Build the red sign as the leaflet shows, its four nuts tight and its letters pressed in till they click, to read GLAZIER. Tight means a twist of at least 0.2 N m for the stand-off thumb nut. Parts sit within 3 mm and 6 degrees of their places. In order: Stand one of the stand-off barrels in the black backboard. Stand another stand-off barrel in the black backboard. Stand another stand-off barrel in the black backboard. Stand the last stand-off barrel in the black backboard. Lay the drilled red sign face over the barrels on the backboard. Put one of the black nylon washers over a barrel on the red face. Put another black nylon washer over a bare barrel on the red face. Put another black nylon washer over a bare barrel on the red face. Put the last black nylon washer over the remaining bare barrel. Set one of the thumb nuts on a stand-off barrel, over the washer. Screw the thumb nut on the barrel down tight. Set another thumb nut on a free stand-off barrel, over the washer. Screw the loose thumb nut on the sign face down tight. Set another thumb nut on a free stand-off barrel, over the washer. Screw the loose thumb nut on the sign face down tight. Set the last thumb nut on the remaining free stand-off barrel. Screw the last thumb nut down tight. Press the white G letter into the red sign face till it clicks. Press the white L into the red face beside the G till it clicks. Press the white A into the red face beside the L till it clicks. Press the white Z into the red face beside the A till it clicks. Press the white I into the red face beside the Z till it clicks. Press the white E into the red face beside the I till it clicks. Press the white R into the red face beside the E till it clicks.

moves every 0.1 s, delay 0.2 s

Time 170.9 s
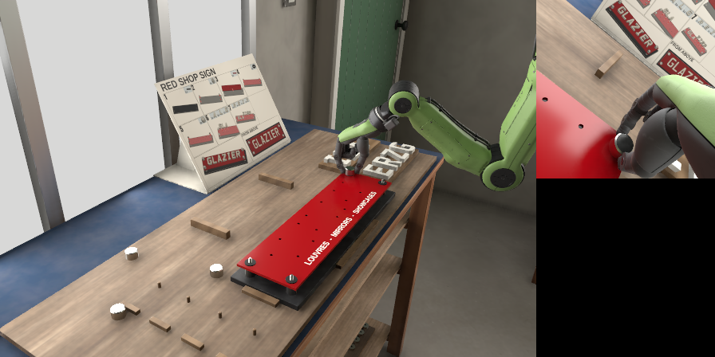C527 R554629516500600500411500546007t507532624i520563625m507545570r490541562e638618496

Rt503498500i498503500
Rt502496500i500505500
Rt500497500i502504500
R500500500t494500500i507501500
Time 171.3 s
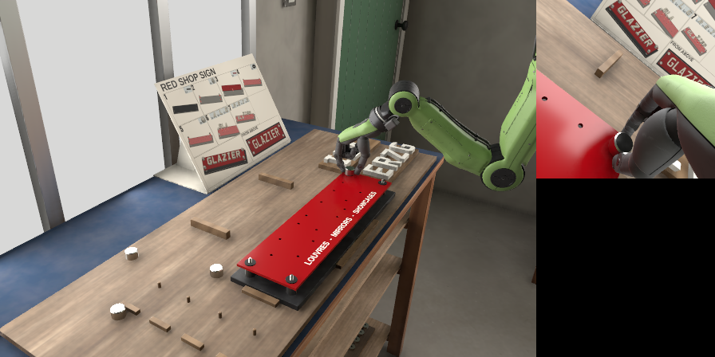C527 R554629516500600500411500546011t512529624i515565625m507545570r490541562e638618496

Rt488504500i511497500
Rt487507500i513493500
Rt492508499i508493499
Rt500509499i501491499
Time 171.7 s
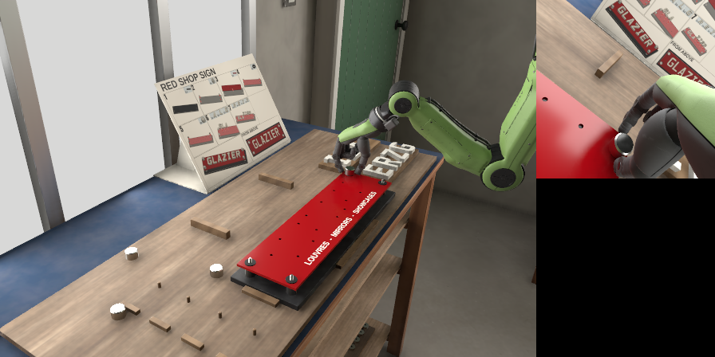C527 R554629516500600500411500546012t505529624i524567625m507545570r490541562e638618496

Rt507511499i495489498
Rt510512499i494488497
Rt511507499i495491497
Ri495491497
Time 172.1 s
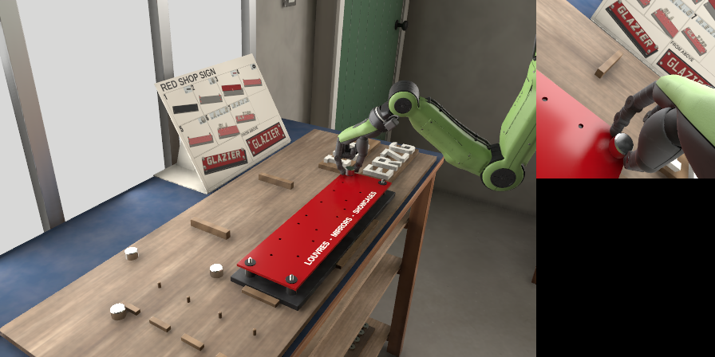C527 R554629516500600500411500546000t502537624i528559625m507545570r490541562e638618496

Rt511507498i494491496
Rt511508498i494491496
Rt512508497i494491496
Rt512509497i495490496
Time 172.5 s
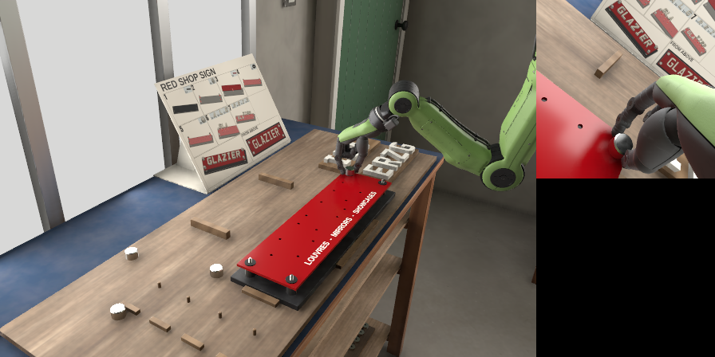C527 R554629516500600500411500546003t504535624i525561625m507545570r490541562e638618496

Rt512511496i495489496
Rt511512496i496489496
R500500499
Rt504499500i498502500
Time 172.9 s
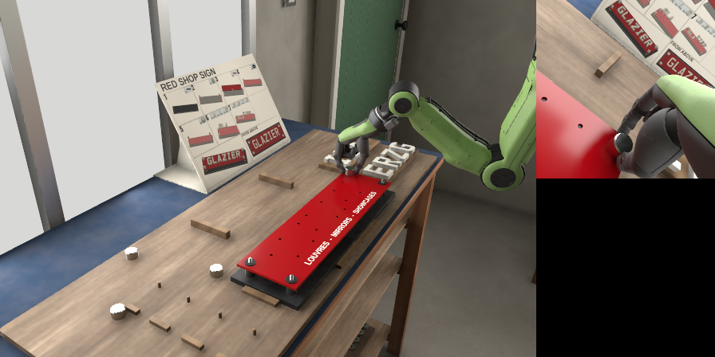C527 R554629516500600500411500546007t509532624i519563625m507545570r490541562e638618496

Rt503496500i500505500
Rt502495500
Rt497498500i505502500
Rt490502500i510498500
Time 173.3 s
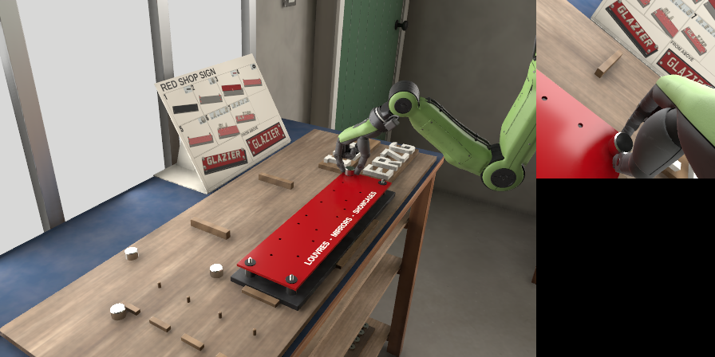C527 R554629516500600500411500546011t513529624i515566625m507545570r490541562e638618496

Rt486506500i513495500
Rt488507500i511493500
Rt496508499i504492499
Rt505511499i497490498
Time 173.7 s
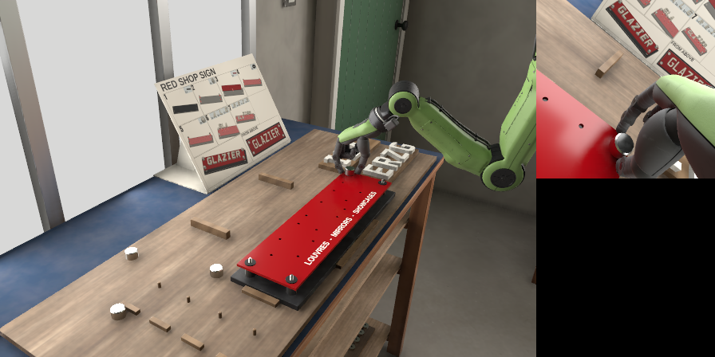C527 R554629516500600500411500546010t502530624i527565625m507545570r490541562e638618496

Rt510512498i493488496
Rt511507499i494491497
hold
Rt510507499i495491497
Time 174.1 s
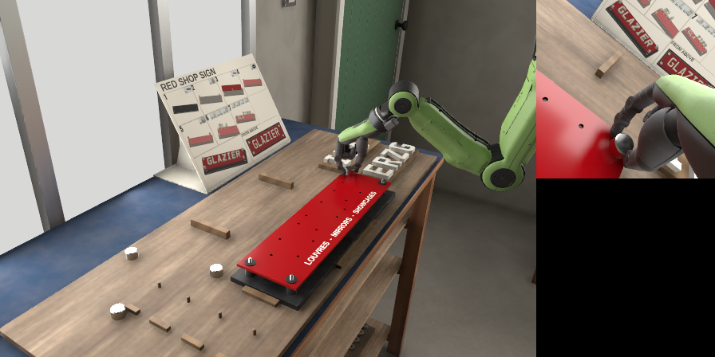C527 R554629516500600500411500546000t502537624i528559625m507545570r490541562e638618496

Rt511508498i495491496
Rt511509497i494491496
Rt511510497i494490496
Rt511511496i495490496
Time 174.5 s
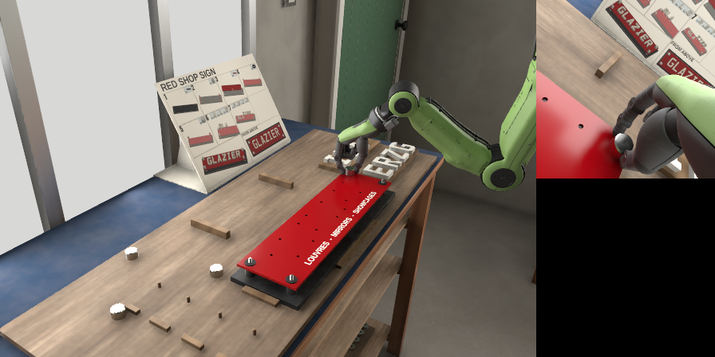C527 R554629516500600500411500546004t505534624i525561625m507545570r490541562e638618496

Rt510512496i496489496
Rt509513496
Rt504500500i497501500
Rt502497500i498504500
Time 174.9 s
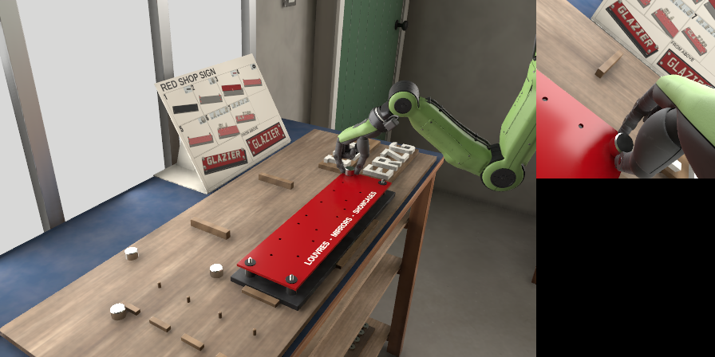C527 R554629516500600500411500546008t512531624i517564625m507545570r490541562e638618496

Rt501496500i499505500
Rt499497499i503503499
Rt492500500i508500500
Rt487504500i512496500
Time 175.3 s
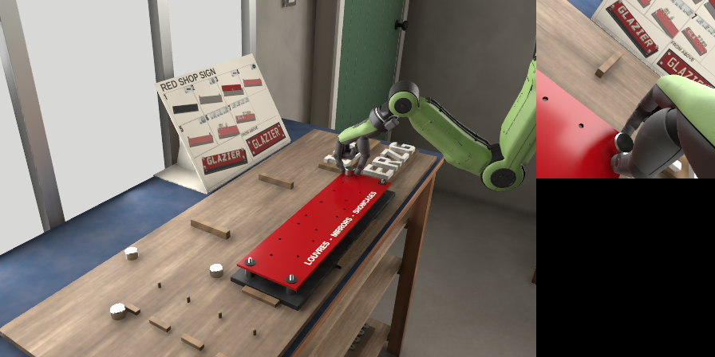C527 R554629516500600500411500546014t514528624i515568625m507545570r490541562e638618496

Rt487507500i512493500
Rt493508500i507493500
Rt502510499i500491499
Rt509512498i495488497
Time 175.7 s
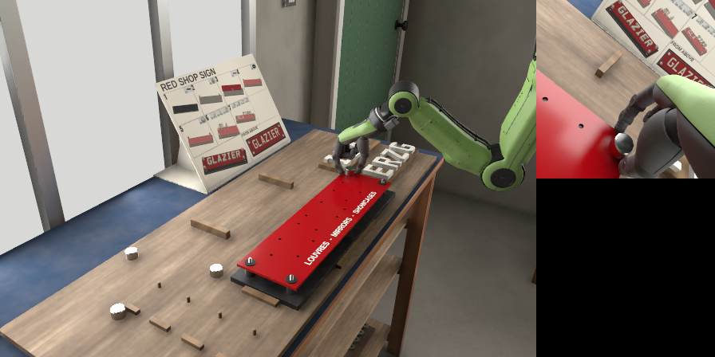C527 R554629516500600500411500546008t500532624i529563625m507545570r490541562e638618496

Rt510512498i493488496
Rt510507499i494492497
Rt511506499
Rt511507498i495492497
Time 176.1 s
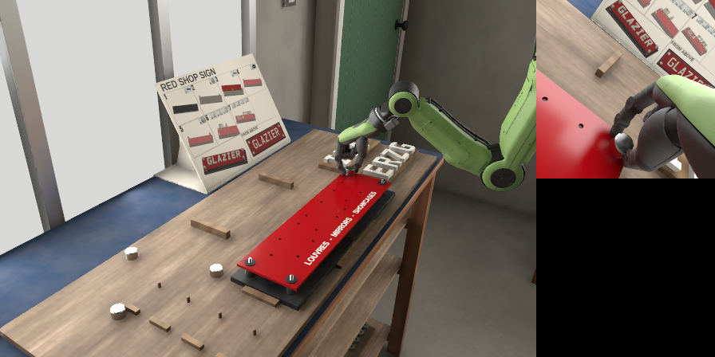C527 R554629516500600500411500546000t502537624i527559625m507545570r490541562e638618496

Rt511508497i495491496
Rt511509497i495491496
Rt511511496i495490496
Rt511512496i496490496
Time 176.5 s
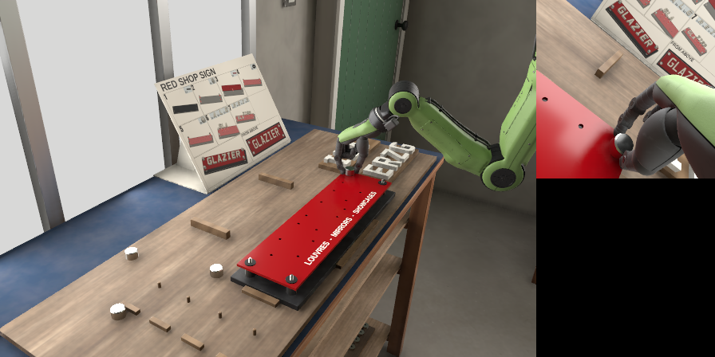C527 R554629516500600500411500546005t506533624i523562625m507545570r490541562e638618496

Ri496489496
Rt509513496
Rt503499500i498503500
R500500500t502496499i500505500
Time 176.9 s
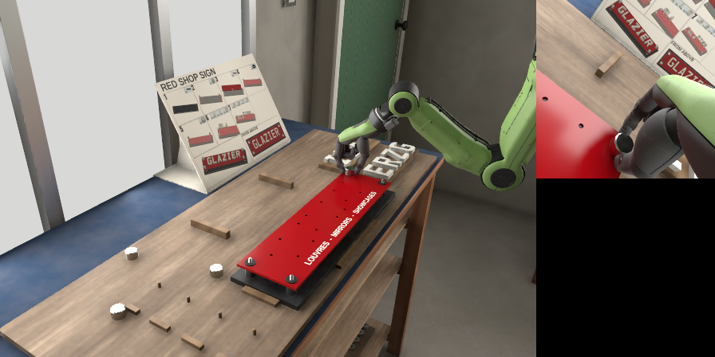C527 R554629516500600500411500546009t512531624i516563625m507545570r490541562e638618496

Rt500496500i501505500
Rt495499500i506502500
Rt489503500i511498500
Rt486507500i513494500
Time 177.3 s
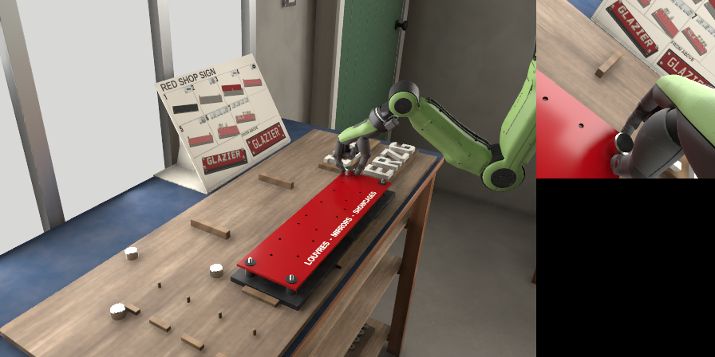C527 R554629516500600500411500546014t514527624i516568625m507545570r490541562e638618496

Rt490508500i509493500
Rt498509499i502492499
Rt506511499i496489498
Rt510512498i494488496
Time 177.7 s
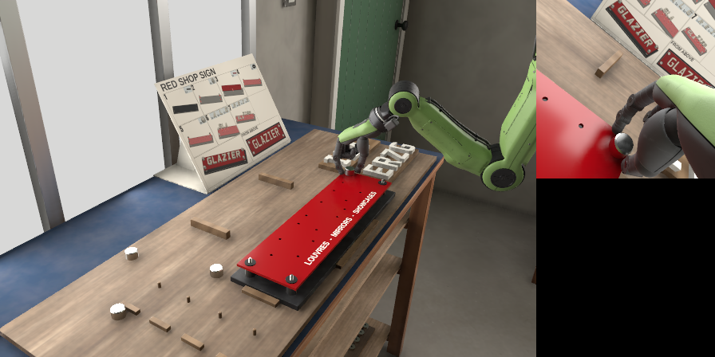C527 R554629516500600500411500546005t499534624i530562625m507545570r490541562e638618496

Rt511507499i495491497
Ri495492497
Ri495492497
Rt510507499i495492497
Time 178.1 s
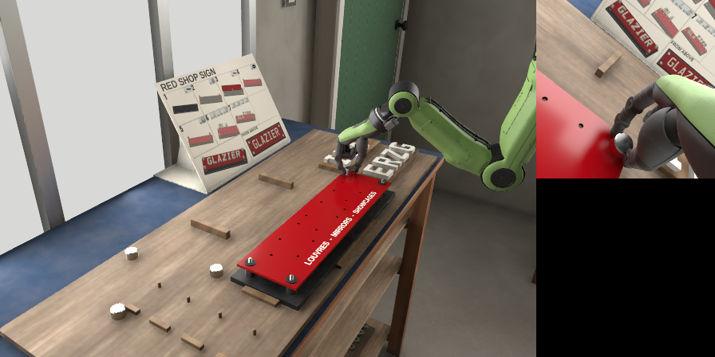C527 R554629516500600500411500546000t503537624i528559625m507545570r490541562e638618496

Rt510508498i495491497
Rt511509497i495491496
Rt511509497
Rt511510497i496490496
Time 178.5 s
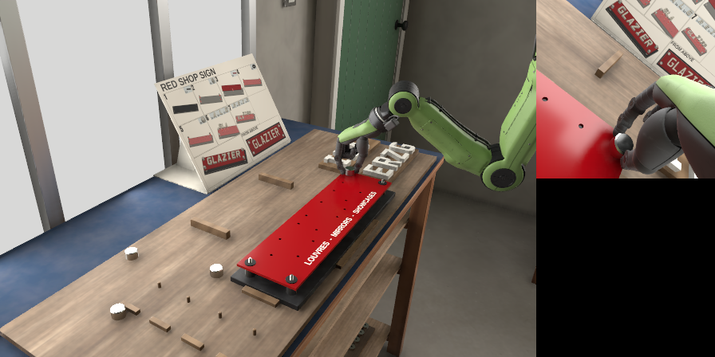C527 R554629516500600500411500546004t505534624i524561625m507545570r490541562e638618496

Ri497490496
Rt503499500i499501500
Rt500497500i501504500
Rt500496500i502504500
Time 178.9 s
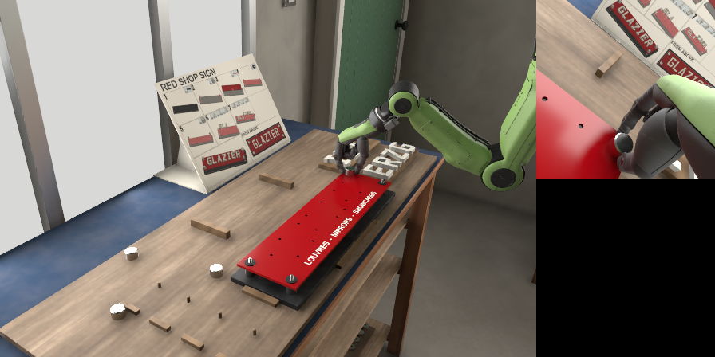C527 R554629516500600500411500546007t508532624i520563625m507545570r490541562e638618496

Rt498498500i504502500
Rt494501500i506499500
Rt492505500i508496500
Rt492506500i507495500
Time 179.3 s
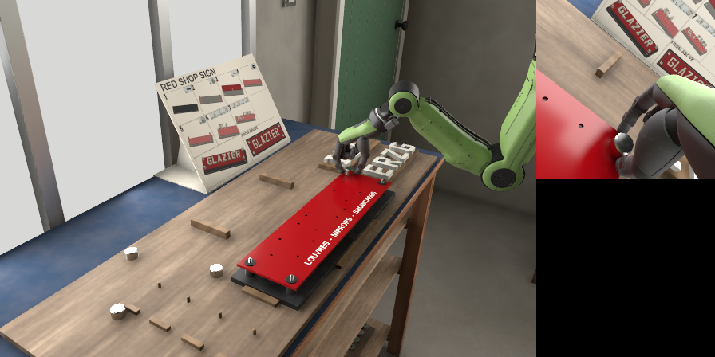C527 R554629516500600500411500546013t507528624i523567625m507545570r490541562e638618496

Rt498507499i503494499
Rt505509499i497491498
Rt509512499i493488497
Rt511507500
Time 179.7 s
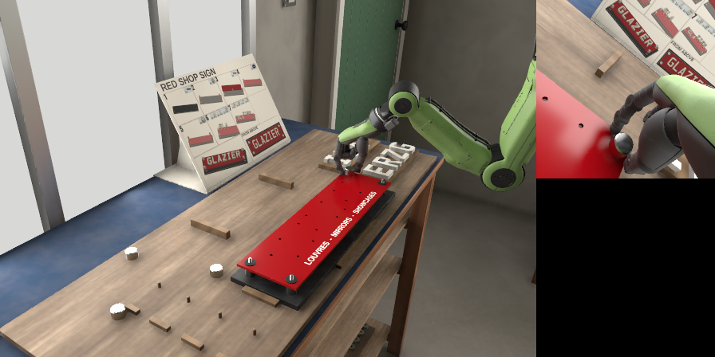C527 R554629516500600500411500546002t499535624i530561624m507545570r490541562e638618496

hold
Ri496492497
hold
hold
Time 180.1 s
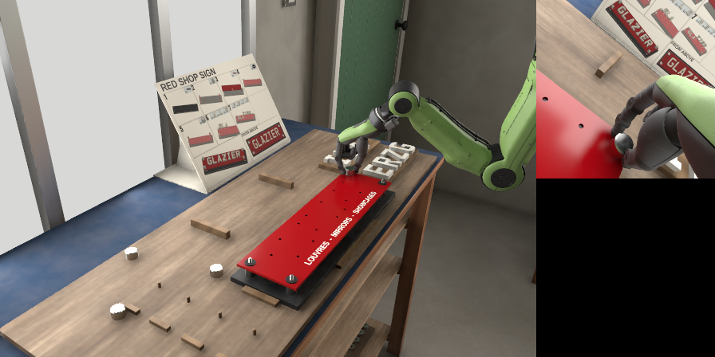C527 R554629516500600500411500546001t503536624i527559625m507545570r490541562e638618496

hold
Rt509508498i496491497
hold
hold
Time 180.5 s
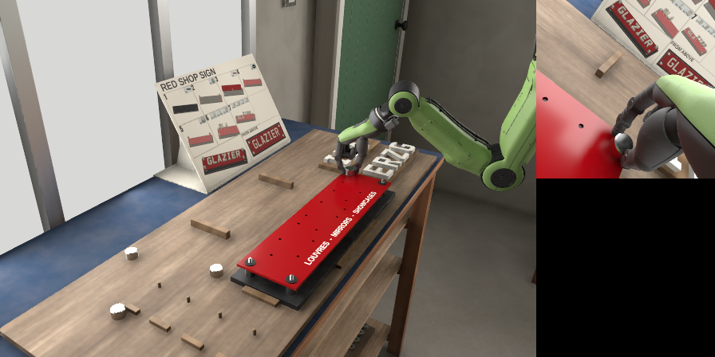C527 R554629516500600500411500546002t504536624i526560625m507545570r490541562e638618496

Rt506512498i497489496
Rt503508498i499493497
Rt498501499i502500499
Rt496497500i504503500
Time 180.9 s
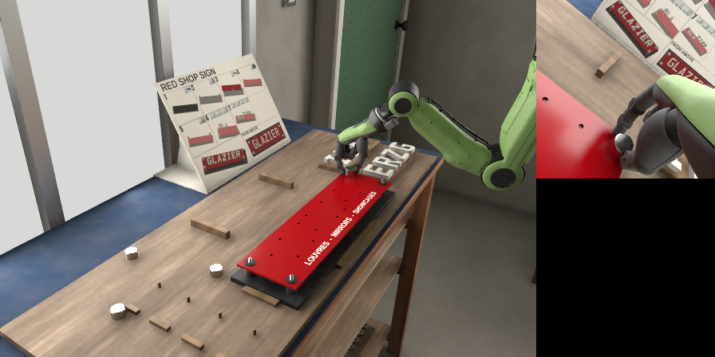C527 R554629516500600500411500546003t504535624i525560625m507545570r490541562e638618496

Rt499496500i501504500
Rt504494500i496506500
Rt510494500i491506500
Rt512495500i489504500
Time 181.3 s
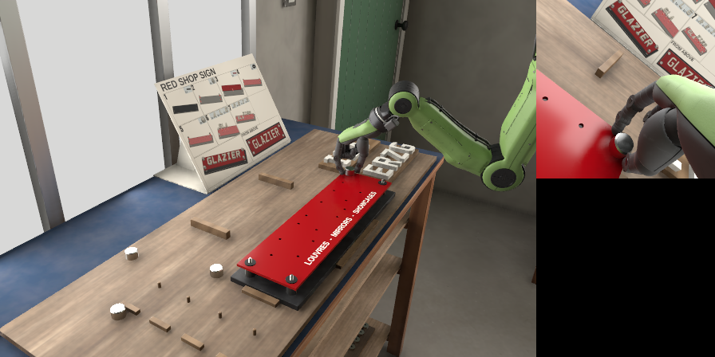C527 R554629516500600500411500546008t502532624i527565625m507545570r490541562e638618496

Rt499501500i501499500
Rt502499501i498499501m500499503r500500502
Rt504498501i497500501m499499504r500499504
Rt506497500i495501500m499499504
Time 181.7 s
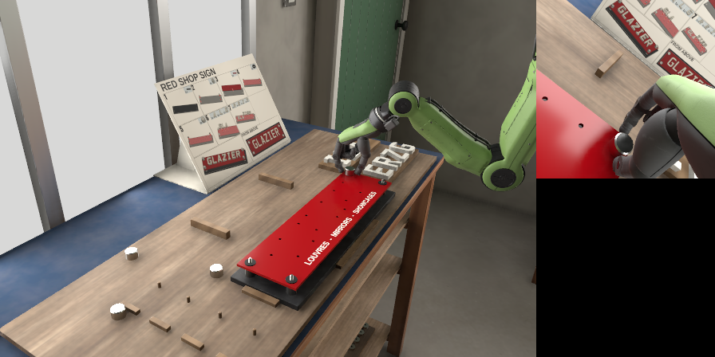C527 R554629516500600500411500546013t509529624i521567625m507545570r490541563e638618496

R499500500502497499500t506497500i497500500
R499499499504493499500m500500501
R499498498505491498500t501499500i499500500
R500499498505491498500t499500500
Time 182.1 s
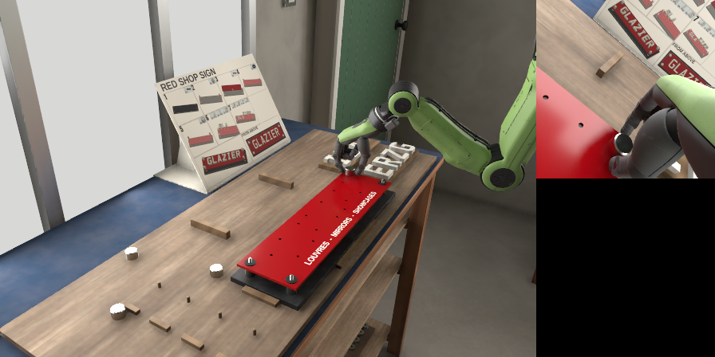C527 R553629516501600503409500542016t516525624i516568626m506543574r490540566e637618496

R500500499505491498500
R500500499506491498500
R499500499504493499500
R499500499502497500500
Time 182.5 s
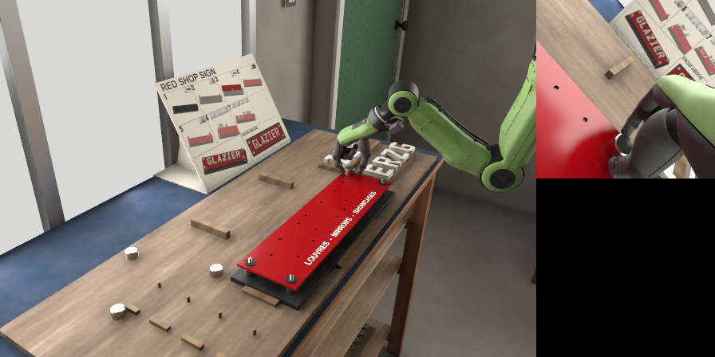C527 R554629516504599511404500528016t515525624i515568626m506544574r490540566e637618495

hold
hold
Rt500505500i500495500
hold
Rt500505500i500494500
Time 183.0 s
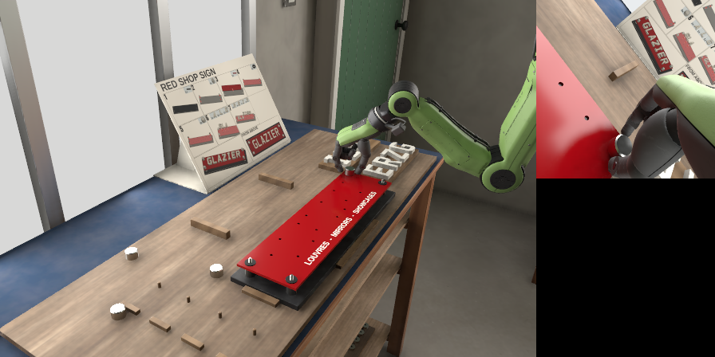C527 R553629516503599513403500526015t515526625i515568626m506544574r490540566e637618494

Rt499500500i500494500
R500500500t500505499i500495499r500500499
Rt500510497i501491497m500500497r500500497
Rt501513496i502489496
Rt501508498i501493498m500500497r500500497
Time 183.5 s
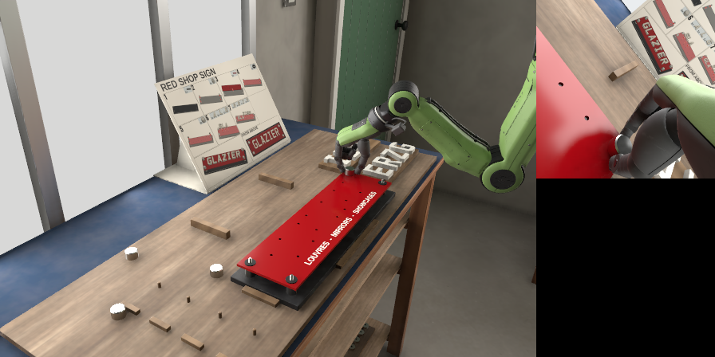C527 R553629516503599513403500526011t515527625i515563626m506544574r490540566e637618495

Rt500506499i501495499m500500497r500500497
Rm500500497
Ri501494498m500500497r500501497
Rm500500497
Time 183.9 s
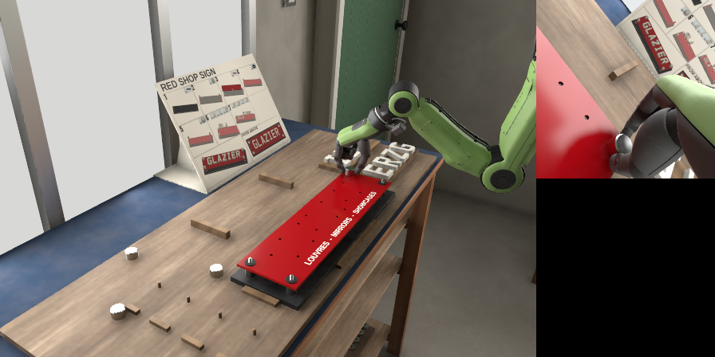C527 R553629516503599513403500526011t515528624i515564626m506544570r490540562e637618495

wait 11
Rt501512497i502489497m500500501r500500501
Rt500499500i500501500m500500502r500500502
Rt499495500i500505500m500500503r500500503
Rt495496500i504504500m500500503
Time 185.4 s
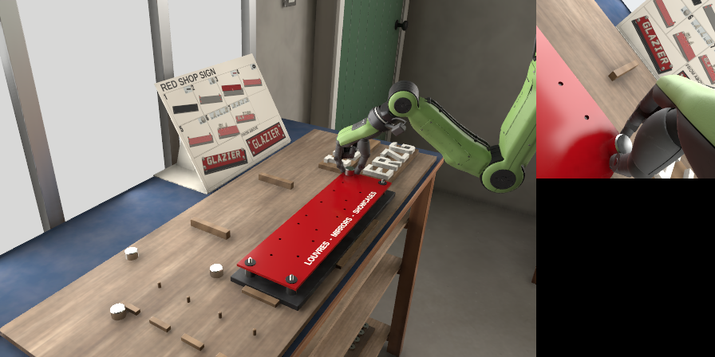C527 R553629516503599513403500526011t515528625i516564625m506544568r490541560e637618495

Rt489499500i510500500m500500503r500499502
Rt486505500i514495500r500499502
Rt487507500i512493500m500500502
Rt496509500i505492499r500500502
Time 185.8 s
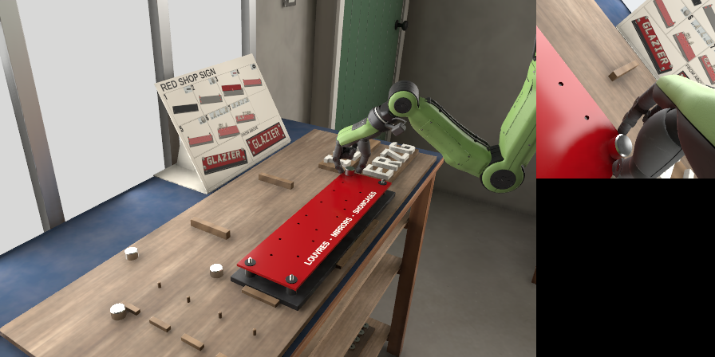C527 R553629516503599513403500526014t505526625i525566626m506544571r490540563e637618495

Rt505512499i497489498
Rt511514498i493487496m500500501
Rt512508500i493489497
Rt511507500i494490497
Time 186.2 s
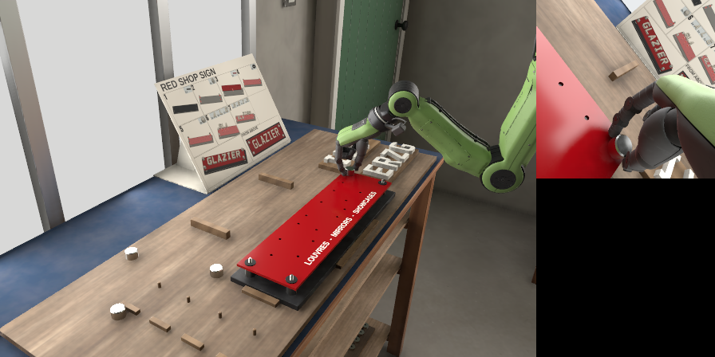C527 R553629516503599513403500526000t502535625i530557625m506544573r490540565e637618495

Rt512508499i494490496
Rt512509498i494490496r500500501
Rt512510497i493490495m500501501
Rt513511496i493490495
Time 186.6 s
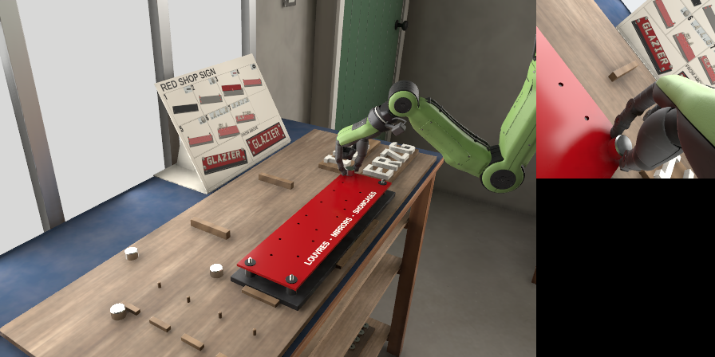C527 R553629516503599513403500526004t504533625i527559626m506544573r490540565e637618494

Rt512511496i493489495
Rt511512496
Rt509513496i497487496
Rt504499500i497501500
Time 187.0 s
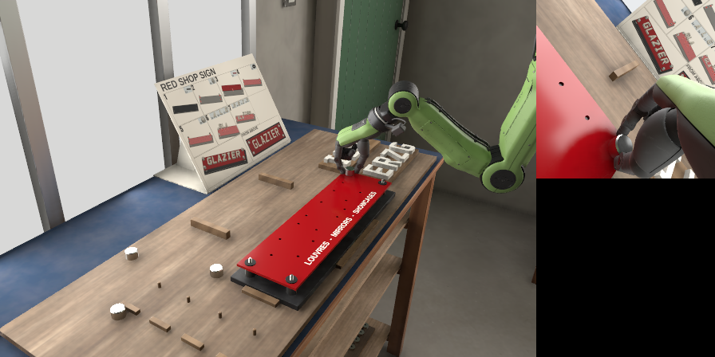C527 R553629516503599513403500526009t512530625i519563625m506545574r490540566e637618494

Rt503496500i498504500
Rt503494500i499505500
Rt499496500i501504500
Rt492499500i508501500
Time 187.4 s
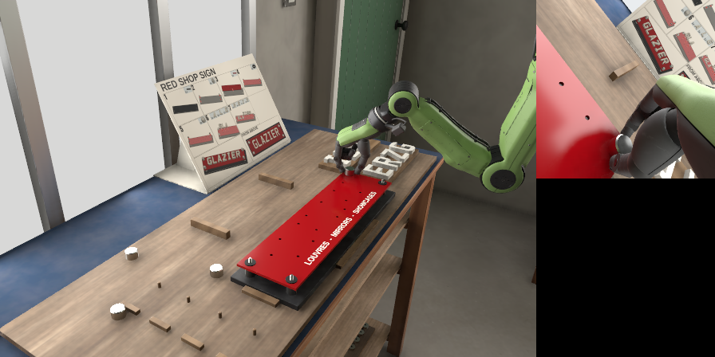C527 R553629515503599513403500526015t516526625i515566626m506545574r490540566e637618494

Rt485503500i513497500
Rt484507500i514493500
Rt491508500i509492500
Rt501511499i501490498
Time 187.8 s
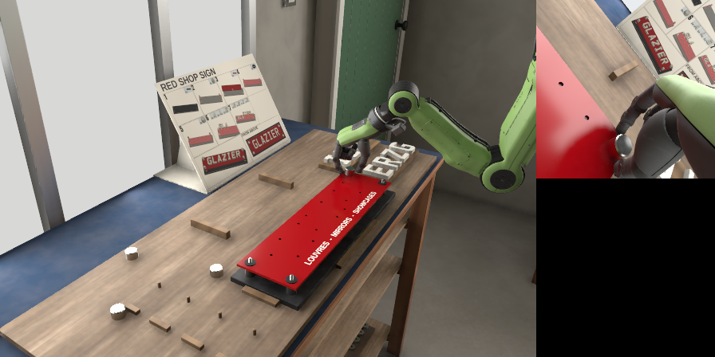C527 R553629516503599513403500526013t502527625i528565626m506545574r490540566e637618495

Rt509513499i494487497
Rt511513498i492486495
Rt512507500i494491497
Rt512507499i494491496
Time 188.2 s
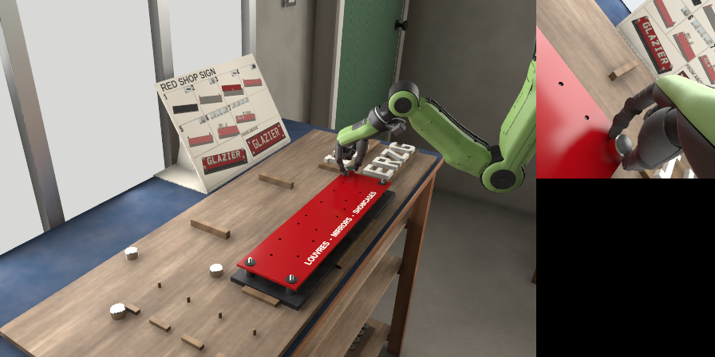C527 R553629516503599513403500526000t502535625i529557625m506545574r490540566e637618494

Rt512508498i494491496
Rt512509498i493491496
Rt513510497i493490496
Rt513511496
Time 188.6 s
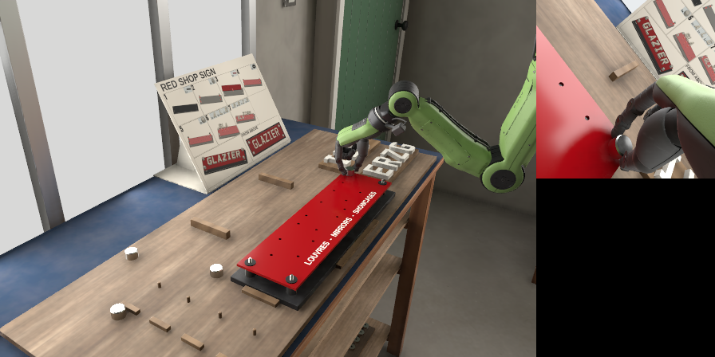C527 R553629515503599513403500526004t504533625i526559625m506545574r490540566e637618494

Rt513512496i495489495
Rt512513496
Rt512514496i498488496
Rt507497500i497503500
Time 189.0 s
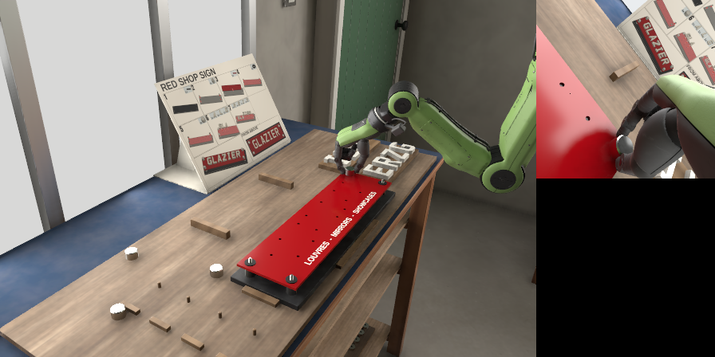C527 R553629515503599513403500526008t509530624i519562625m506545574r490540566e637618494

Rt507494500i498506500
Rt505494500i498506500
Rt496497500i504503500
Rt488501500i511499500
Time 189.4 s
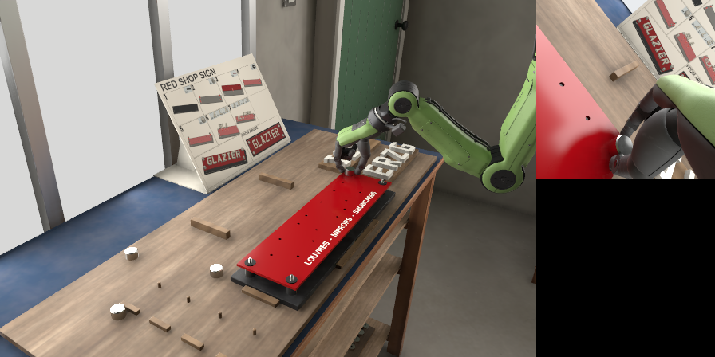C527 R553629515503599513403500526015t516526624i515566625m506545574r490540566e637618494

Rt484506500i515494500
Rt487509500i511492500
Rt496510500i504491499
Rt506512500i496488498
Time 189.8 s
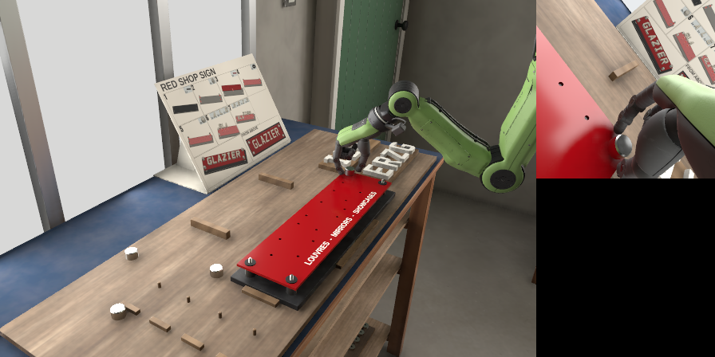C527 R553629516503599513403500526010t500529625i530563626m506545574r490540566e637618495

Rt511514499i493486496
Rt512508500i494490497
Rt512507499i494491496
Ri493491496
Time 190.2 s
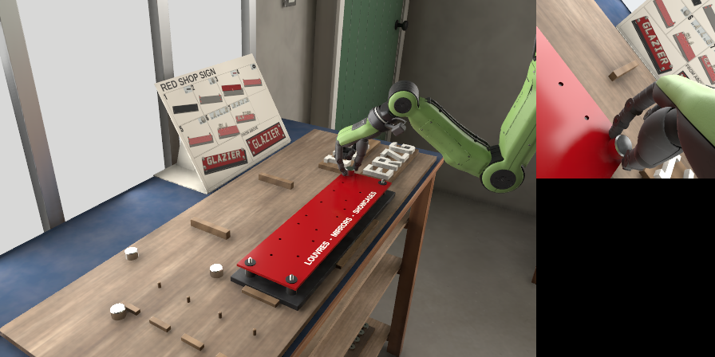C527 R553629516503599513403500526001t502535625i529557625m506545574r490540566e637618495

Rt512508498
Rt513509497i493490495
Rt514510496i493490495
Rt515511496
